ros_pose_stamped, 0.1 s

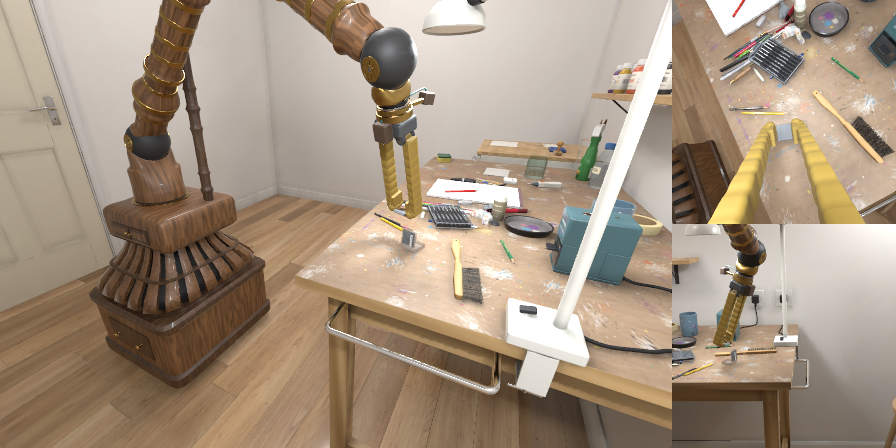R 58 1002 103, -37 6 -93, 37 92 -8, 31. Camera 741 1179 352, -81 -43 -40, -47 88 0
pose: {position: {x: 0.0576, y: 1.0022, z: 0.1033}, orientation: {x: -0.195, y: -0.962, z: 0.006, w: 0.189}}
gripper: {position: 0.0308}

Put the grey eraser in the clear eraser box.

pose: {position: {x: 0.0443, y: 1.0357, z: 0.0811}, orientation: {x: -0.215, y: -0.964, z: 0.009, w: 0.155}}
gripper: {position: 0.0263}
